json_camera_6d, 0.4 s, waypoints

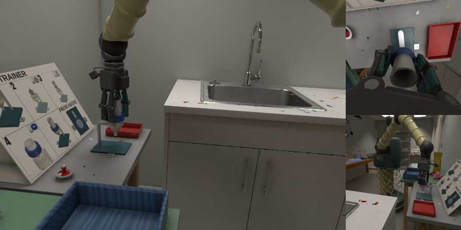R -194 -5 872, -5 95 31, 48 -25 84, 57. Camera 404, 4 -95 -31
{"arm": {"position": [-0.194, -0.005, 0.872], "rotation": [-0.876, -0.188, 0.444, 0.480, -0.251, 0.841], "gripper": 0.057}}

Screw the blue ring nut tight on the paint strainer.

{"arm": {"position": [-0.194, -0.005, 0.871], "rotation": [-0.854, -0.198, 0.481, 0.518, -0.243, 0.820], "gripper": 0.076}}
